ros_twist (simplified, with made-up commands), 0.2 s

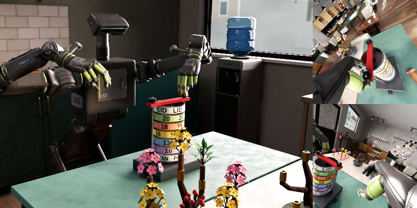R 409 -250 359, 34 41 -85, 89 15 43, 46, tips 15 16 124, 24 77 125, 6 77 125, -10 40 66, -22 39 60. L 490 92 306, 1 0 -100, -45 89 -1, 21, tips 19 -31 124, 24 -68 125, 5 -66 125, -11 -43 56, -22 -41 51. Base. Camera 1531 -945 587, -74 63 -22, 65 76 1

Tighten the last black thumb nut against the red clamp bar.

right_twist: {linear: {x: 0.000, y: 0.002, z: 0.000}, angular: {x: 0.00, y: 0.00, z: 0.00}}
right_gripper: {position: 0.046}
right_thumb: {thumb_x: 0.000, thumb_y: 0.000, thumb_z: 0.000}
right_index: {index_x: 0.000, index_y: 0.000, index_z: 0.000}
right_middle: {middle_x: 0.000, middle_y: 0.000, middle_z: 0.000}
right_ring: {ring_x: 0.000, ring_y: 0.000, ring_z: 0.000}
right_little: {little_x: 0.000, little_y: 0.000, little_z: 0.000}
left_twist: {linear: {x: 0.001, y: -0.004, z: -0.010}, angular: {x: 0.00, y: 0.02, z: -0.02}}
left_gripper: {position: 0.007}
left_thumb: {thumb_x: 0.026, thumb_y: 0.086, thumb_z: 0.025}
left_index: {index_x: 0.000, index_y: -0.045, index_z: 0.010}
left_middle: {middle_x: -0.005, middle_y: -0.034, middle_z: 0.010}
left_ring: {ring_x: 0.000, ring_y: 0.000, ring_z: 0.000}
left_little: {little_x: 0.000, little_y: 0.000, little_z: 0.000}
cmd_vel: {linear: {x: 0.000, y: 0.000}, angular: {z: 0.00}}
